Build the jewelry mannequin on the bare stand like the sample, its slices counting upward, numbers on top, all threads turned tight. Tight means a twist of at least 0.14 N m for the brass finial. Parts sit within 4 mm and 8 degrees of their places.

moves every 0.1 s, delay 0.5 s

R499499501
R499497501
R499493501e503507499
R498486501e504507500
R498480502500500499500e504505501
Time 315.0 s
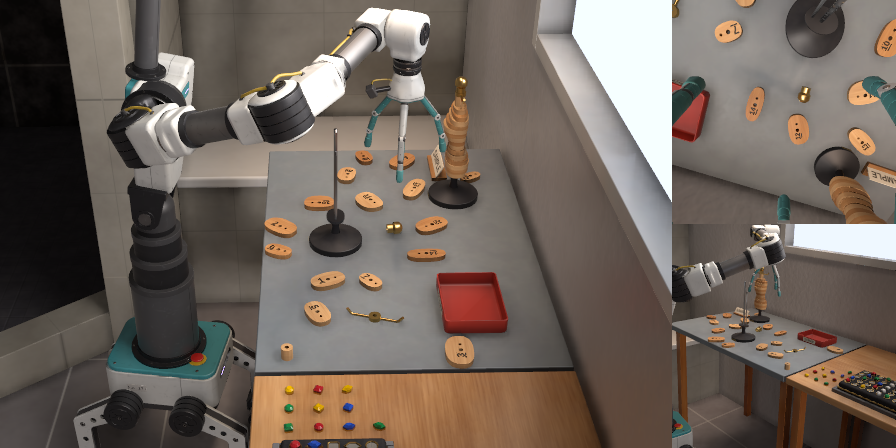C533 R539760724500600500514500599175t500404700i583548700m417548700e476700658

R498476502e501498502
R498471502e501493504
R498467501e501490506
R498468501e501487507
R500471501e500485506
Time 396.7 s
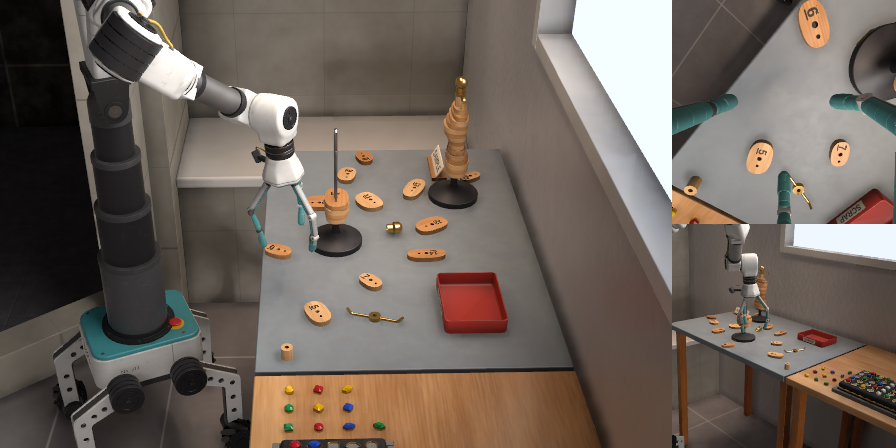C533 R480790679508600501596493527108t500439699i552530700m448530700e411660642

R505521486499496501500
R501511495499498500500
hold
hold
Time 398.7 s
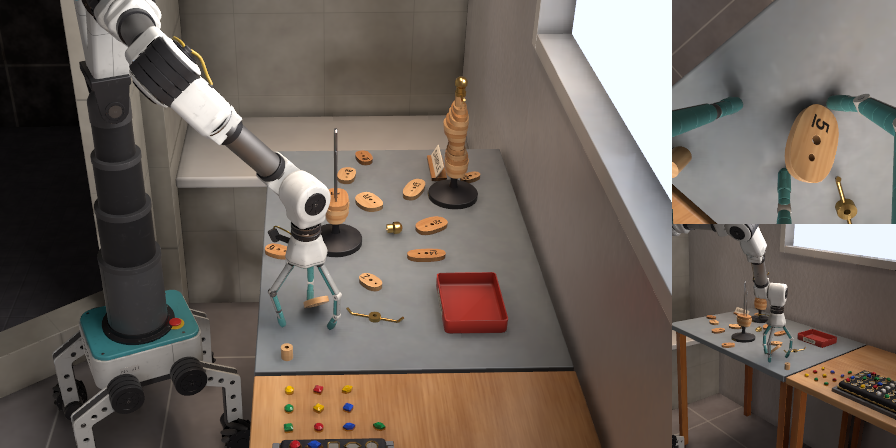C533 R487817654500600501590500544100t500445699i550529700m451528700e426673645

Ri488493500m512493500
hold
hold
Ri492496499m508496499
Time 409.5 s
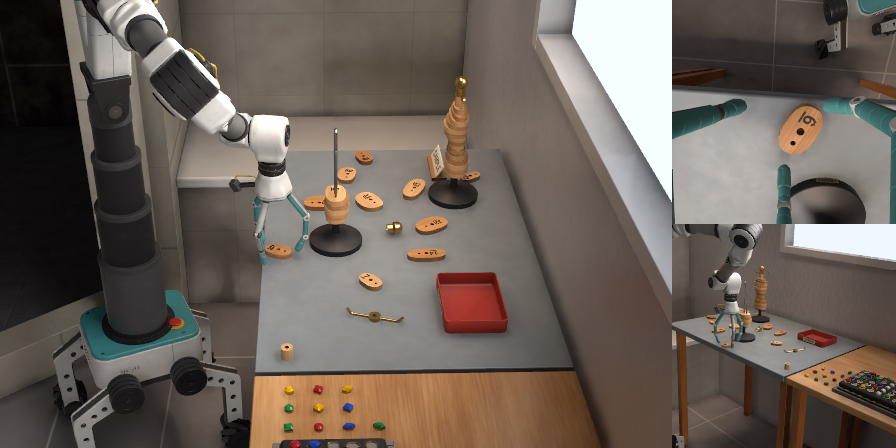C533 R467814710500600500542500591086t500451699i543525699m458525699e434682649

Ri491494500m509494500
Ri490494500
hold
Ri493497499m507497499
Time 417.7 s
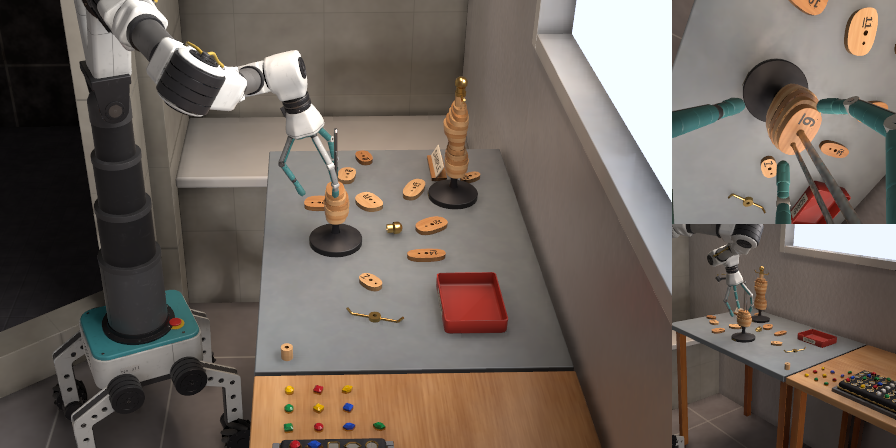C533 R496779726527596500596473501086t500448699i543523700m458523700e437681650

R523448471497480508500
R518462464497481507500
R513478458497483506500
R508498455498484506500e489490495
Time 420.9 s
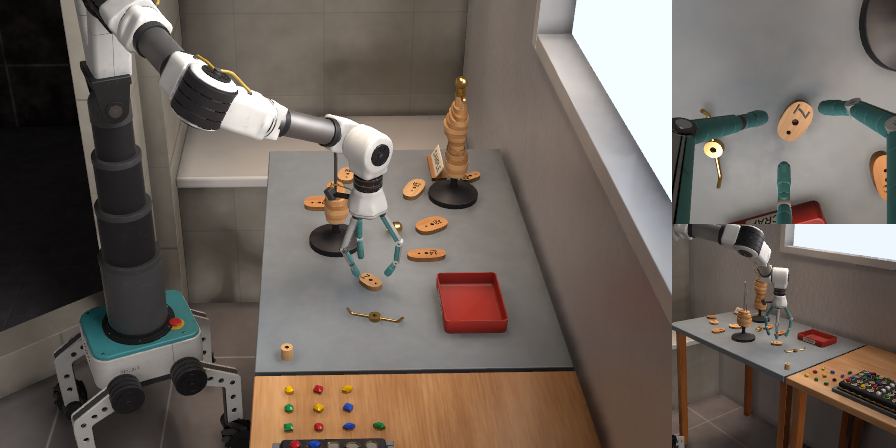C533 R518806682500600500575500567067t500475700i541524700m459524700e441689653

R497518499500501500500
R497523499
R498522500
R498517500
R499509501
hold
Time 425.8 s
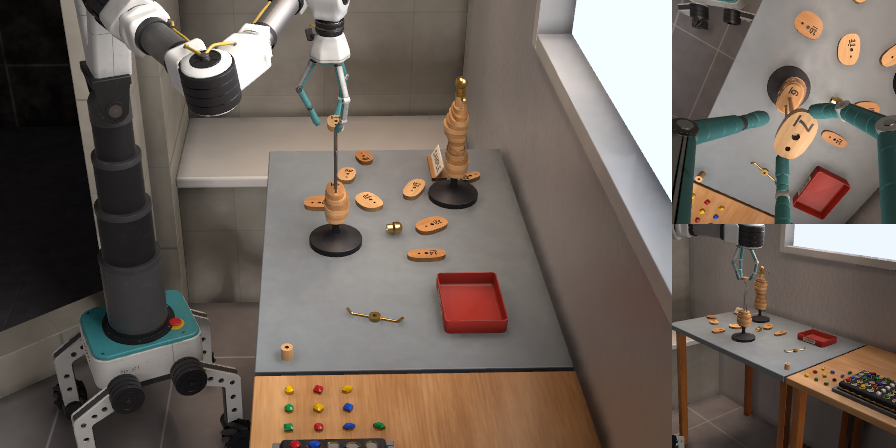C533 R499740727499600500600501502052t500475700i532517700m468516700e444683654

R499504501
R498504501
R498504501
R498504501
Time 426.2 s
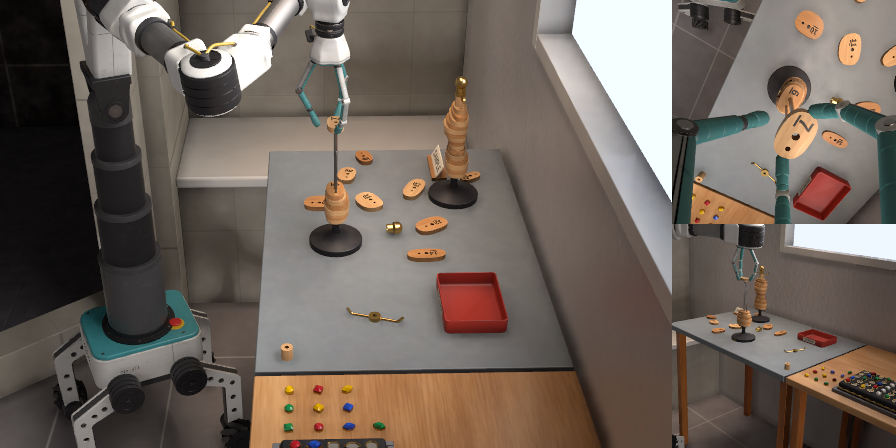C533 R498741727499600500600501502052t500475700i532517700m468516700e444683654

R499504501
R499503501
hold
R498500501
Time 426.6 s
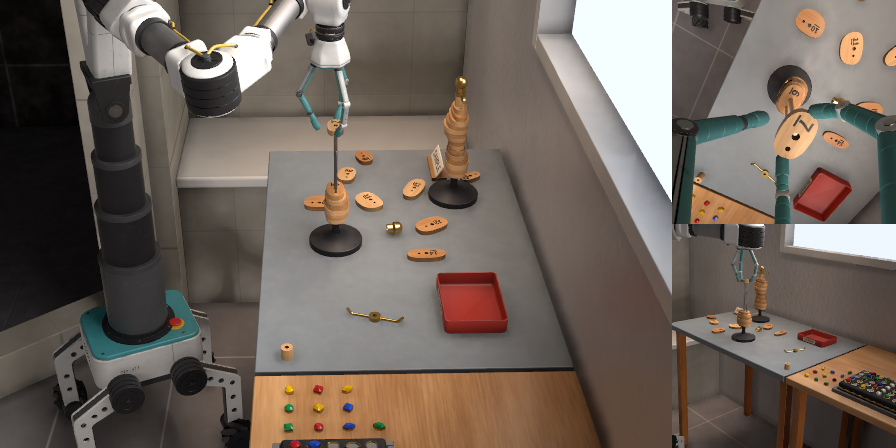C533 R499743727499600500600501502052t500475700i532517700m468516700e445683655

hold
hold
hold
R499504501
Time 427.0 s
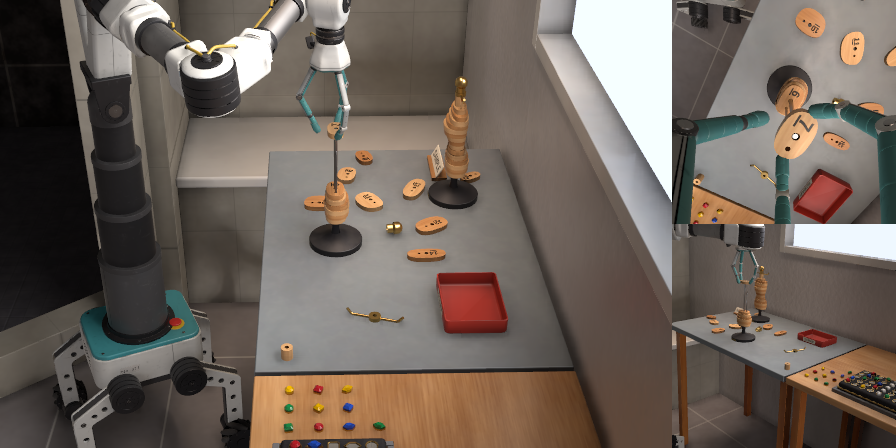C533 R499745727499600500600501502052t500475700i532517700m468516700e444684655

R499511500
R498519500
R498524501
R498527501500500499500
R498529501500500497500
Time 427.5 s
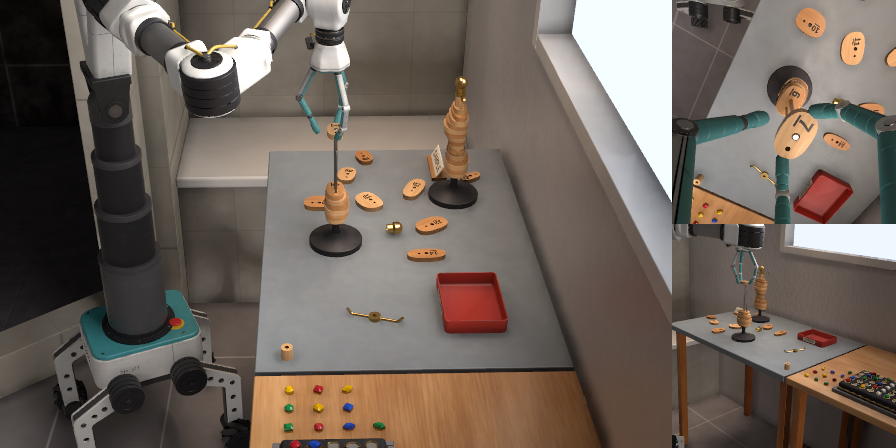C533 R498745727499600500600501502052t500475700i532517700m468516700e444684654

R497533501500500492500
R495537500501500487500
R494538501501500483500
R494537501501500482500
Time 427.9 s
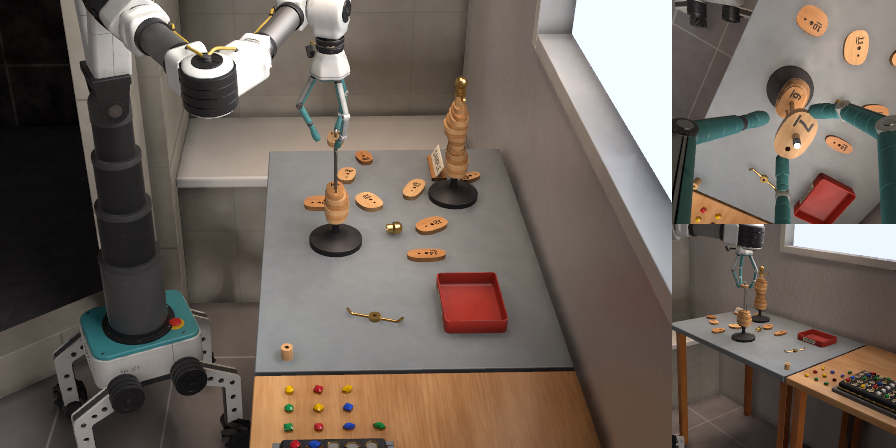C533 R498751727499600500600501502052t500475700i532517700m468516700e444684654

R494536501501500485500i493500500m505501499
R496535501501500488500i490500499m508502498
R497527501i487500499m512502498
R498517501i483499497m516501497
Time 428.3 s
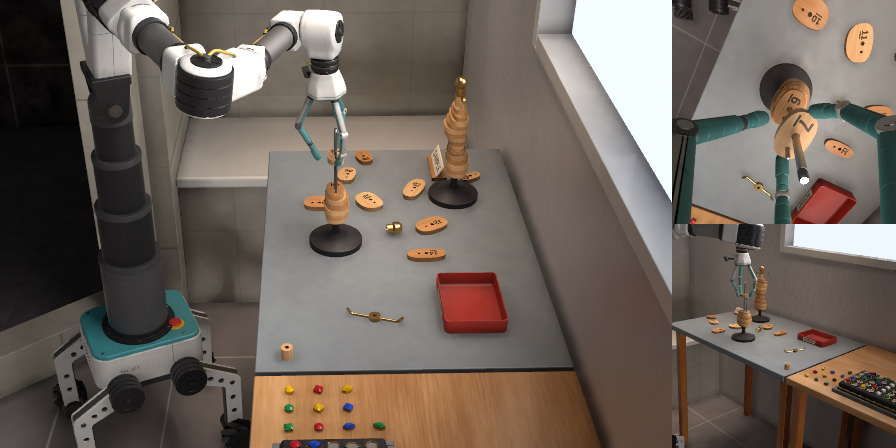C533 R499763727507600499600493502052t500475700i532517700m468516700e441683652

R499507501i480498496m519499497
Ri477497496m522498497
R499500501
hold
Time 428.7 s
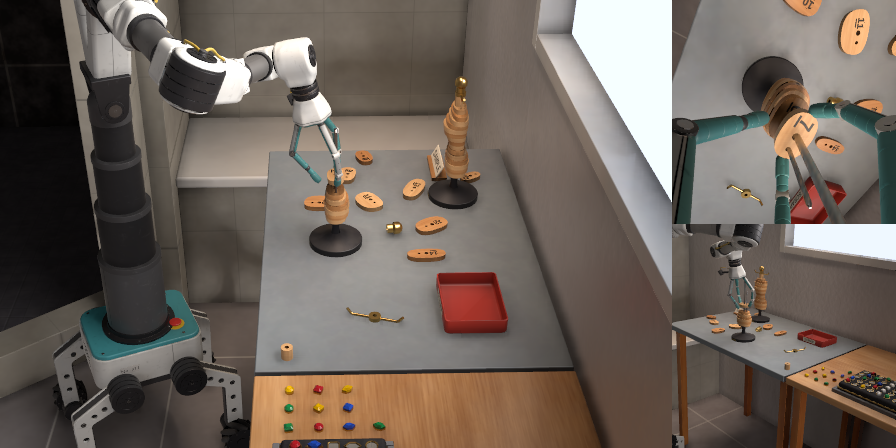C533 R498776727525597500597475502053t500475700i533517700m467517700e437680650

hold
Ri498499500m502499500
R498499501i500499500m500499500
Rt500499500i501501500m500501500
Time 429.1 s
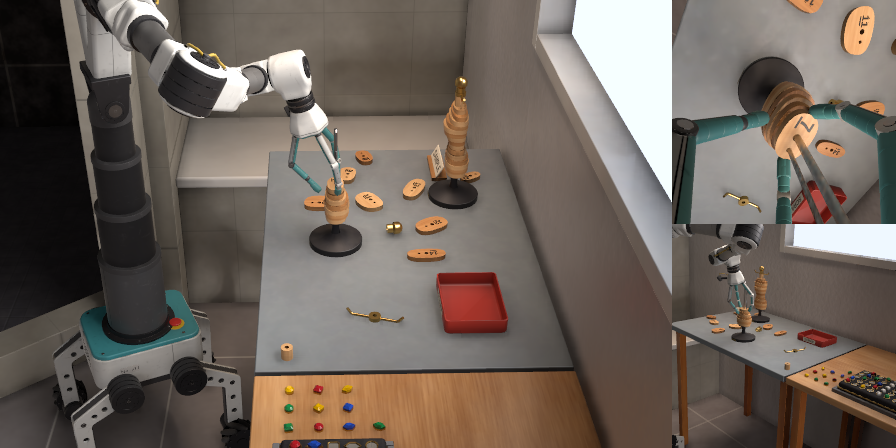C533 R498781727527596501596473502053t500475700i532518700m467518700e437682650

R497499501t500498500m499501500
Rt500497500i501502500m499502500
R497498500t500497500i502502500m498502500
R497494501t500488500i506504499m494504499
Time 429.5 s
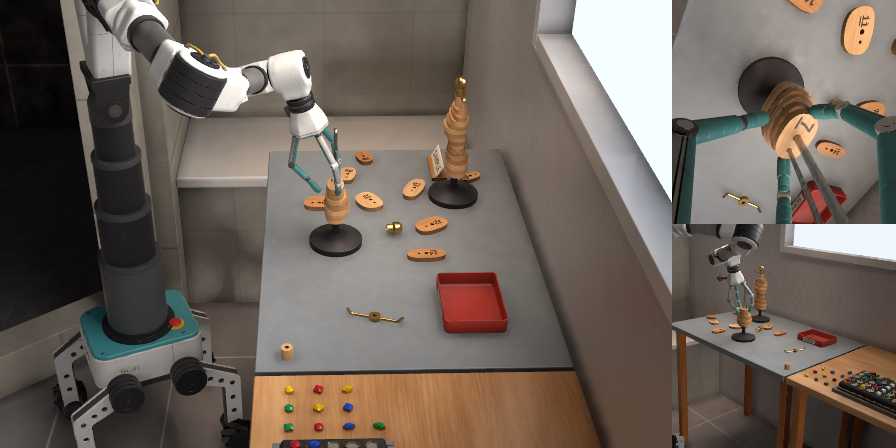C533 R498781727527596501596473502054t500475700i532518700m467518700e437682650

R497489503t500482500i510506499m490506499
R503480507t500483499i510506499m490506499
R511472510t500490500i505503500m495503500
R522462515i500501500m500501500
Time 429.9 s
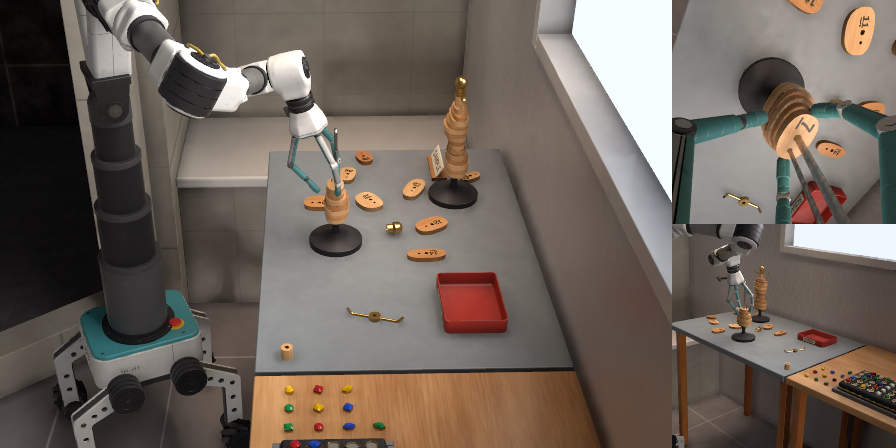C533 R498781727527596501596472502059t500473700i535519700m465520700e437682650

R532454519i497499500m503499500e517516511
R540449523m504498500e526523519
R544447526499499501500i498499500e534526526
R545448529499498502500
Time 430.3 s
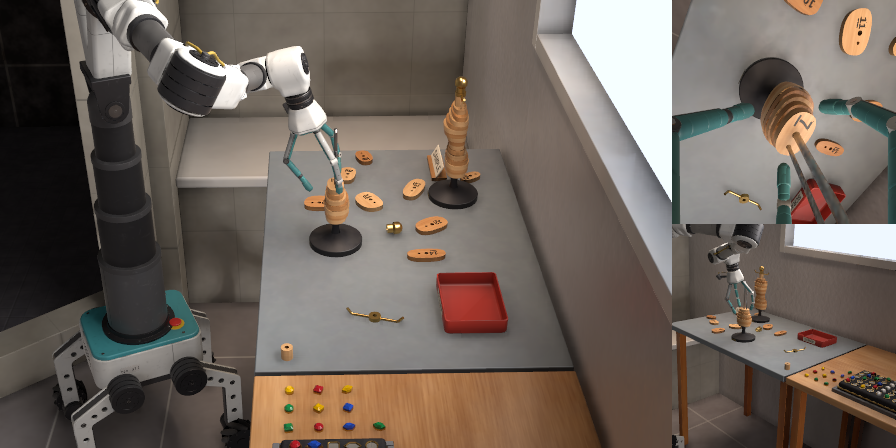C533 R498778727528596500596472502085t500455700i544525699m456525700e437681650

R545449533499497502500
R544451537499497503500
R543455542499496503500
R539462550499496503500e548501560
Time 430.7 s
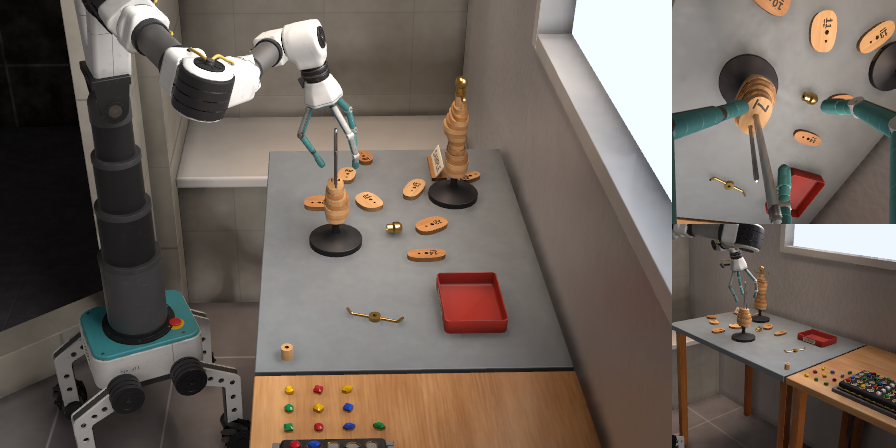C533 R510761734527596501596473502086t500451700i543525699m457525700e446689656

R534472557498496503500e544488559
R526484562498496503500e538483557
R517498565499496503500e531485554
R507514565499496503500e523492549
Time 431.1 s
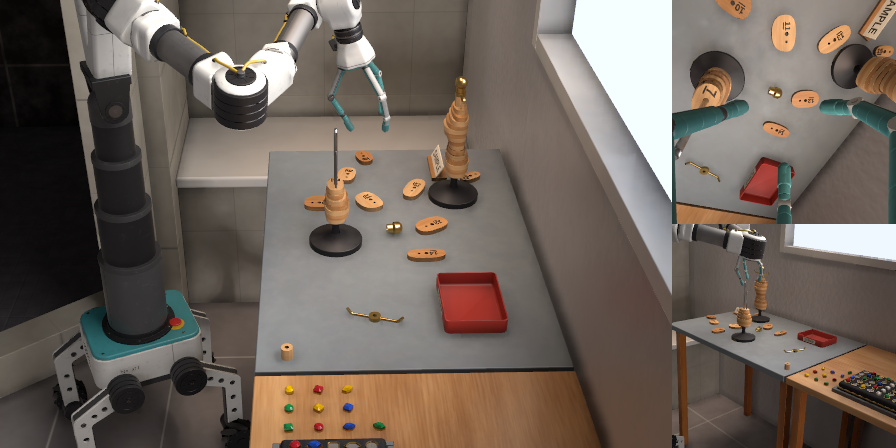C533 R524746744524597501597476505085t500451700i542525700m458525700e459697668

R499527563499496504500e517501546
R491538560500495504500
R486546555500495504500
R482551551500495504500
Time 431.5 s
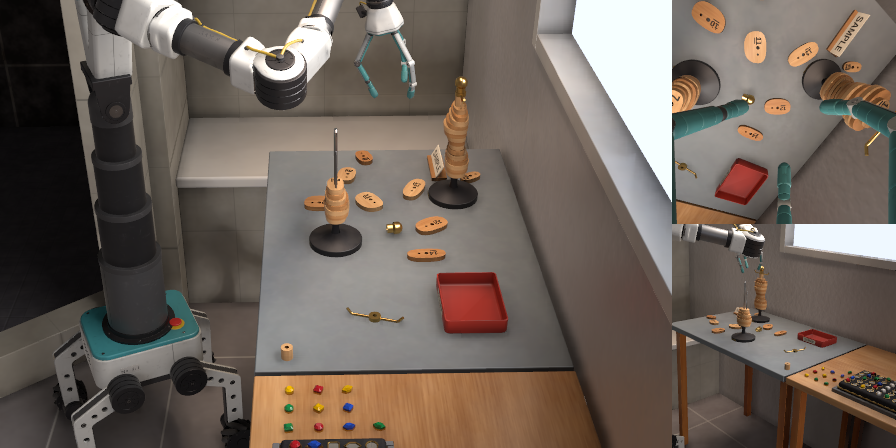C533 R538736765519598500598481510085t500451700i542525700m458525700e478694695

R480553547500495504500
R478555544500496504500
R477557541500496504500
R476558539500496504500
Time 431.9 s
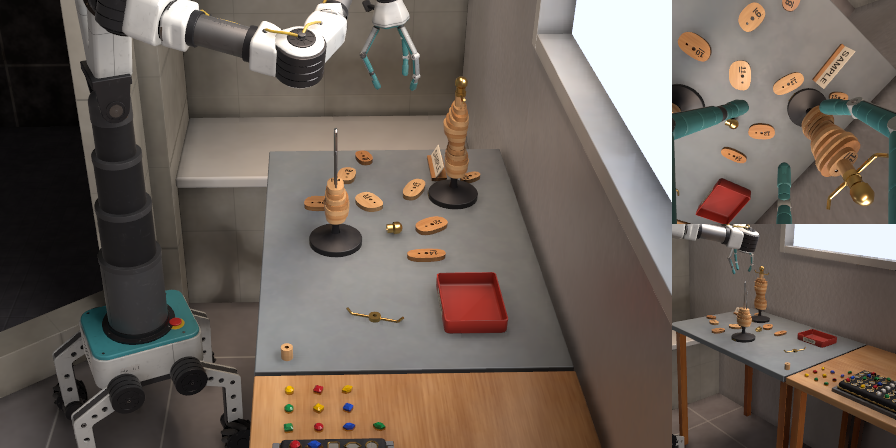C533 R538744785514599500598486515085t500451700i542525700m458525700e483694708

R476559538500496503500e493525530
R476560536500496503500
R477560534500496503500e487530530
R479556529
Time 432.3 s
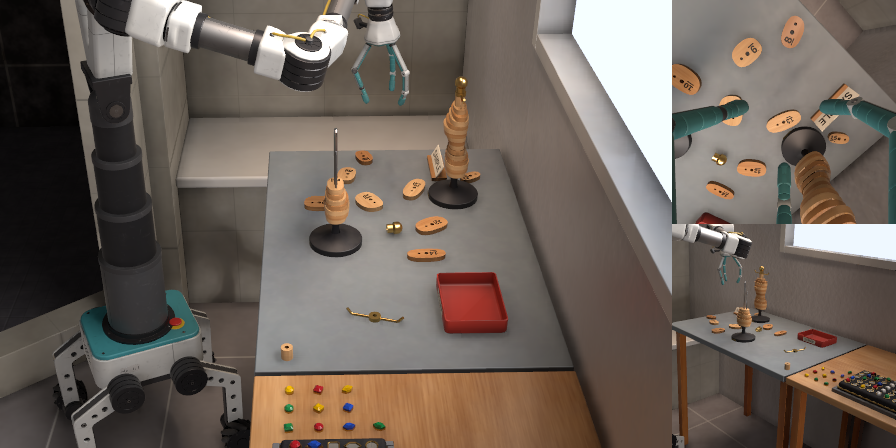C533 R532763802508600500597492521085t500451700i542525700m458525700e484703721

R482550523501498502500
R487537515501498501500
R492525509
R496512504
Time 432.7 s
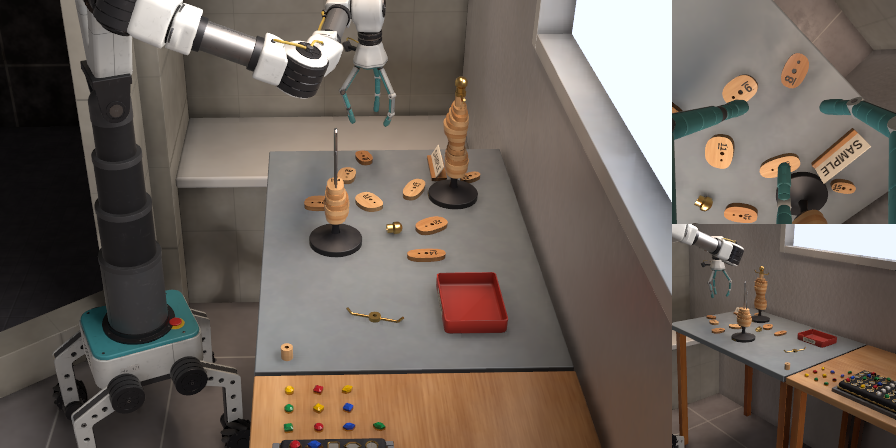C533 R524784815503600499597497526085t500451700i542525700m458525700e481712733

R497505502500500500500
hold
hold
hold
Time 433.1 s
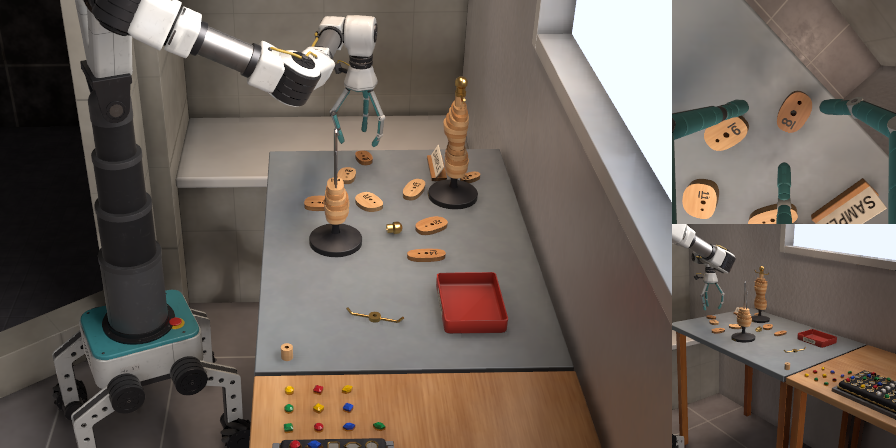C533 R518802824500600500596500529085t500451700i542525700m458525700e477722742

R498503499
R498509498500499500500
R496518497500498500500
R496523496
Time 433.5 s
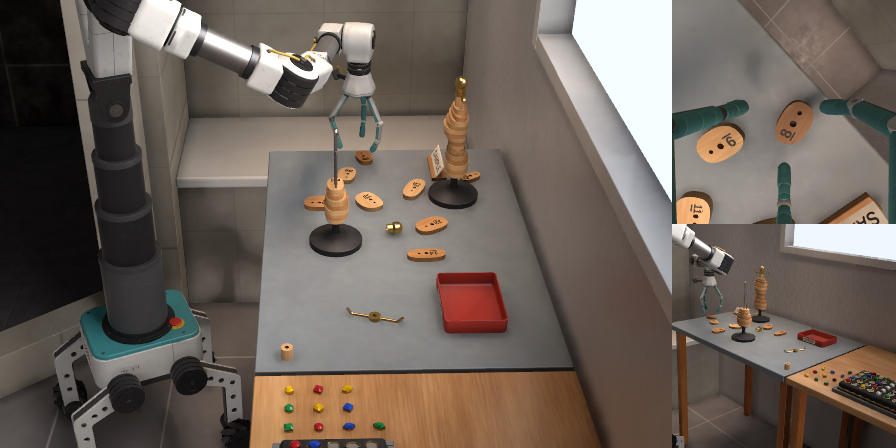C533 R517806825500600500596500529085t500451700i542525700m458525700e476723743

R496522497
R497517499500499499500
R498509500
hold
R499500501500500500500
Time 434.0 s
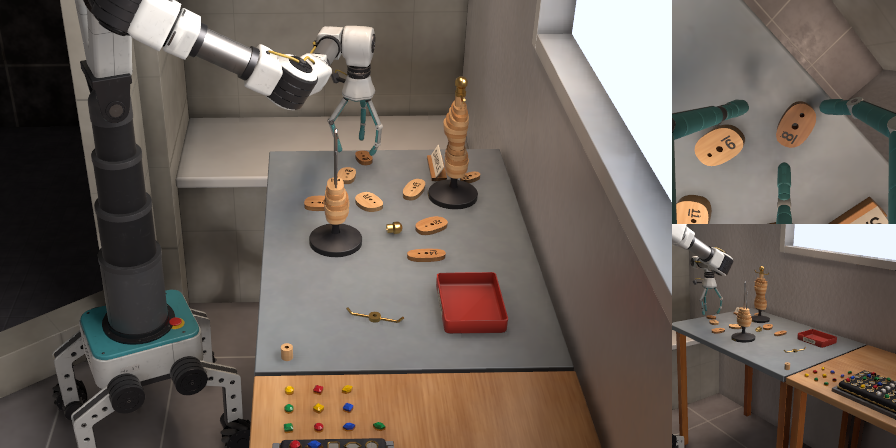C533 R517809825500600500595500530085t500451700i542525700m458525700e475724743

hold
R499499501
Ri488493500m511493500
hold
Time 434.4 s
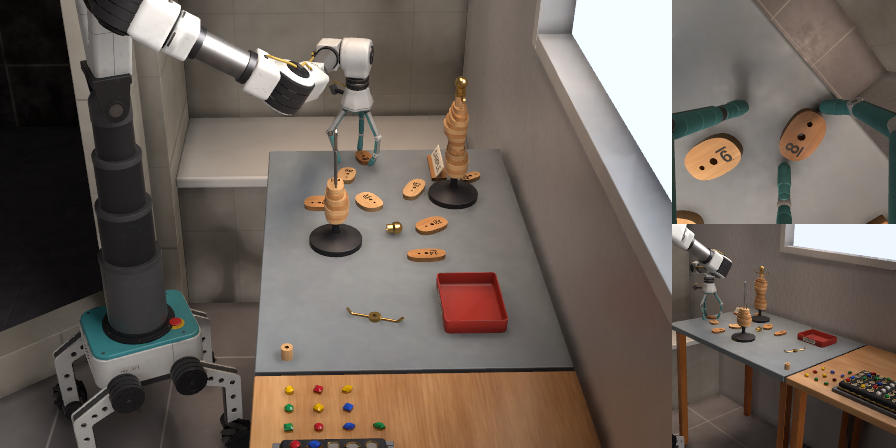C533 R516816824500600500595500531085t500451700i542525700m458525700e474727743

Ri491495500
Ri492497500m508497500
Ri488496499m513496499
Ri484495498m517496498
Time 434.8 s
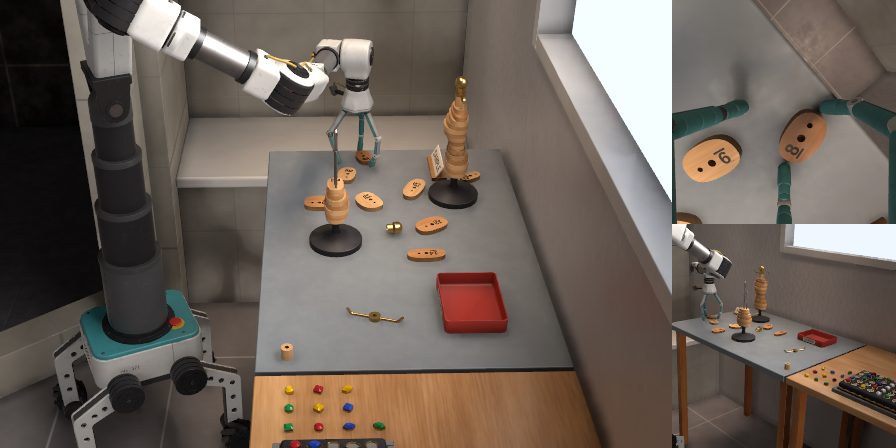C533 R516816824500600500595500531085t500451700i542525700m458525700e474727743

Ri481495496m521496496
Ri478496496m522497496
Ri476498496m524498496
hold
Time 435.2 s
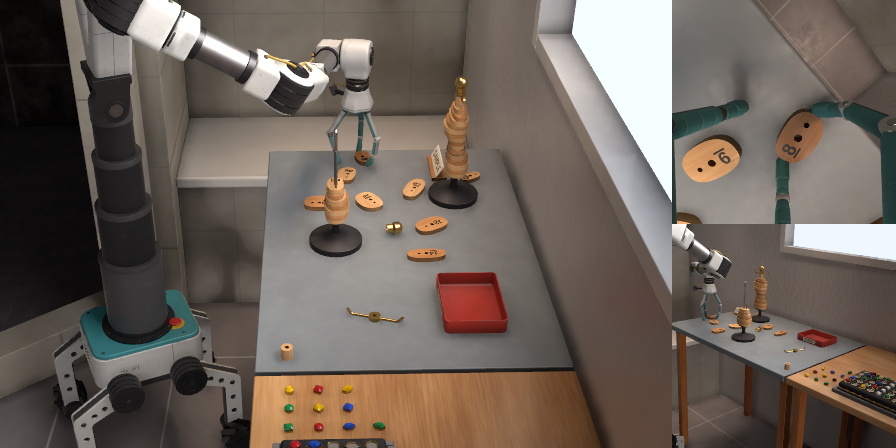C533 R516816824500600500595500531073t500451700i535519700m464519700e474727743

hold
R498493499
R498486497500498500500
R497473491500492500500
R495462484500484500500e512482475
R493451477500475500500e514476466
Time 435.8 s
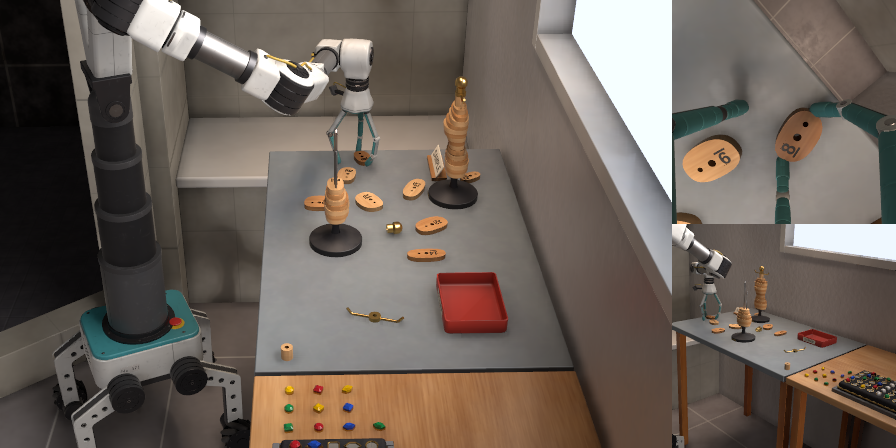C533 R516816824500600500595500531071t500451700i535518700m466518700e474727743

R492446473500469500500e514472462
R491446470500465500500e512471462
R491449470499463501500
R492453470499463501500
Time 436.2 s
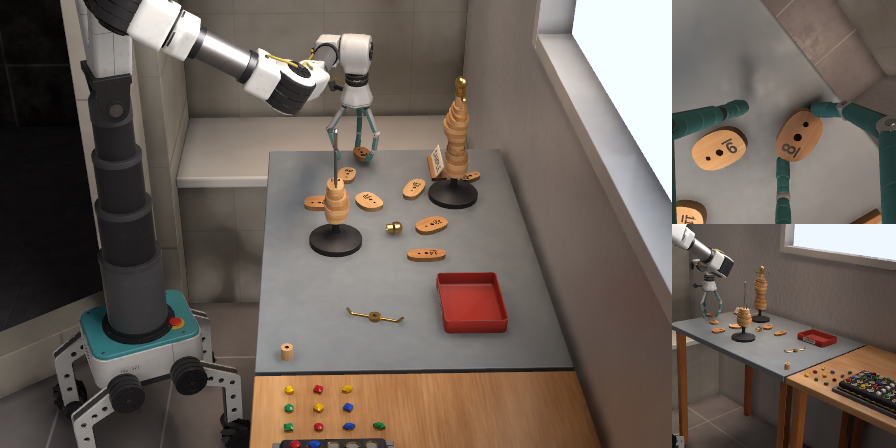C533 R515811822500600500593500537072t500451700i535518700m466518700e475726741

R492456471499463501500
R493459471499463500500
R493460471500463500500
R493462470499463500500
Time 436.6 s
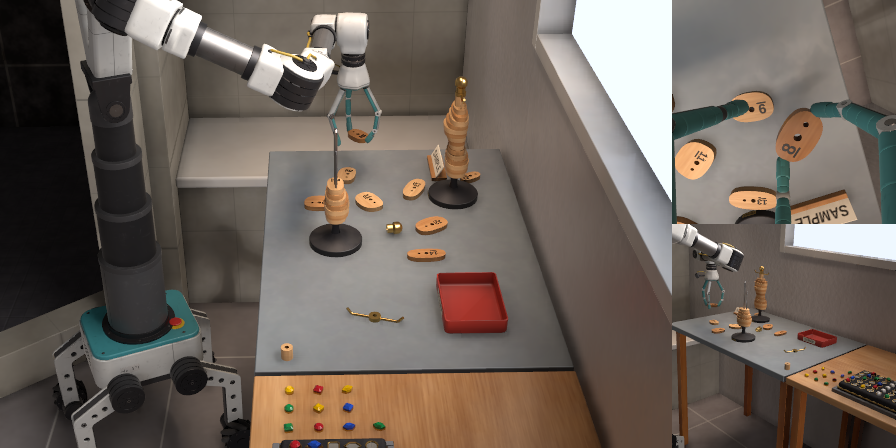C533 R513793813501600501573499568072t500451700i535518700m466519700e479717728

R493464469499463501500
R493466468499463501500
R493467467500463501500
R494469465500463500500
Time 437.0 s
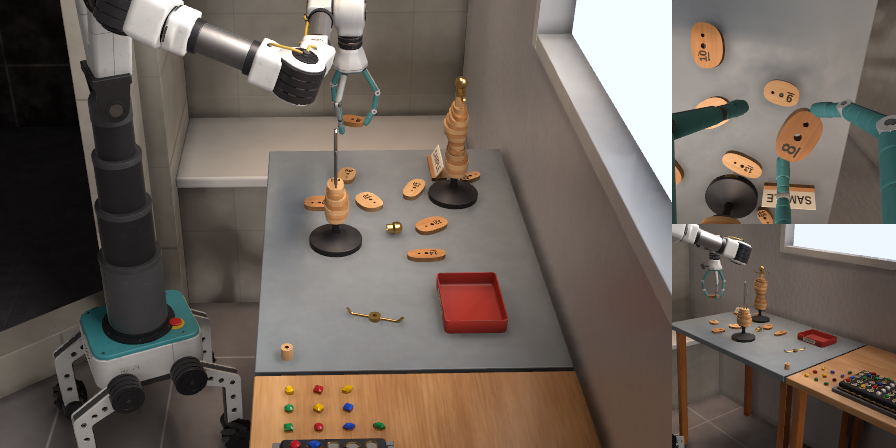C533 R511778802501600500536499593072t500451700i535518700m466519700e481708716

R494470464500463500500
R494472462499463500500e488480465
R494472462499463500500e486479464
R494474460499463500500
